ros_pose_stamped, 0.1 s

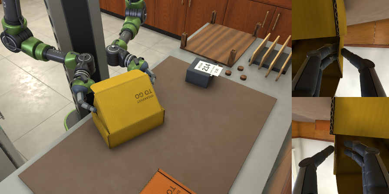R 482 -118 127, 97 14 -22, -18 97 -18, 22, tips 0 -23 145, 12 17 146, -12 15 146. L 481 87 130, 97 -13 -22, 17 97 18, 0, tips 0 8 144, 12 -8 146, -12 -5 145. Base. Camera 1080 -268 733, -63 36 -68, 50 87 0
right_pose: {position: {x: 0.4817, y: -0.1183, z: 0.1274}, orientation: {x: -0.131, y: 0.770, z: -0.013, w: 0.625}}
right_gripper: {position: 0.0216}
right_thumb: {thumb_x: 0.0000, thumb_y: -0.0228, thumb_z: 0.1452}
right_index: {index_x: 0.0115, index_y: 0.0167, index_z: 0.1463}
right_middle: {middle_x: -0.0115, middle_y: 0.0151, middle_z: 0.1456}
left_pose: {position: {x: 0.4814, y: 0.0872, z: 0.1295}, orientation: {x: 0.125, y: 0.770, z: 0.015, w: 0.626}}
left_gripper: {position: 0.0000}
left_thumb: {thumb_x: 0.0000, thumb_y: 0.0080, thumb_z: 0.1441}
left_index: {index_x: 0.0115, index_y: -0.0080, index_z: 0.1460}
left_middle: {middle_x: -0.0115, middle_y: -0.0053, middle_z: 0.1446}
base: {forward: 0.0000, left: 0.0000, turn_left: 0.000}

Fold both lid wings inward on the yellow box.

right_pose: {position: {x: 0.4485, y: -0.1343, z: 0.1356}, orientation: {x: -0.138, y: 0.772, z: -0.021, w: 0.620}}
right_gripper: {position: 0.0254}
right_thumb: {thumb_x: 0.0000, thumb_y: -0.0245, thumb_z: 0.1456}
right_index: {index_x: 0.0115, index_y: 0.0170, index_z: 0.1461}
right_middle: {middle_x: -0.0115, middle_y: 0.0165, middle_z: 0.1458}
left_pose: {position: {x: 0.4820, y: 0.0868, z: 0.1273}, orientation: {x: 0.128, y: 0.771, z: 0.018, w: 0.623}}
left_thumb: {thumb_x: 0.0000, thumb_y: -0.0130, thumb_z: 0.1323}
left_index: {index_x: 0.0115, index_y: 0.0176, index_z: 0.1311}
left_middle: {middle_x: -0.0115, middle_y: -0.0024, middle_z: 0.1433}
base: {forward: 0.0001, left: -0.0002, turn_left: 0.000}
